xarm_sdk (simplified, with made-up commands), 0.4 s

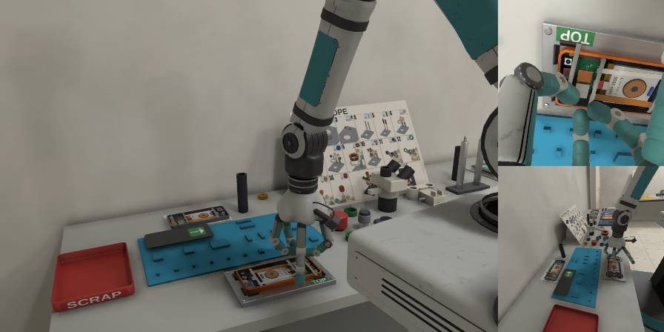R 456 83 48, 4 1 -100, 79 61 4, 14, tips 0 -16 133, 112 -37 129, 8 12 132, -8 12 132, -113 -36 129. Base. Camera -198 530 501, 85 -43 -31, -46 -88 -4
arm.set_servo_cartesian([456.2, 83.5, 48.5, 177.8, 1.0, 127.4])
arm.set_gripper_position(74)
arm.move_thumb(0.0, -16.0, 132.6)
arm.move_index(112.5, -36.6, 129.3)
arm.move_middle(8.4, 11.6, 132.4)
arm.move_ring(-8.4, 11.5, 132.3)
arm.move_little(-112.7, -36.4, 129.4)
base.move(0.0, 0.0, 0.0)

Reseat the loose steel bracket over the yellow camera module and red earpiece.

arm.set_servo_cartesian([443.3, 80.0, 45.1, 180.4, -0.1, 144.4])
arm.set_gripper_position(71)
arm.move_thumb(0.0, -14.8, 131.6)
arm.move_index(113.5, -36.6, 129.3)
arm.move_middle(8.3, 11.5, 133.3)
arm.move_ring(-8.3, 11.9, 132.8)
arm.move_little(-113.0, -36.4, 128.5)
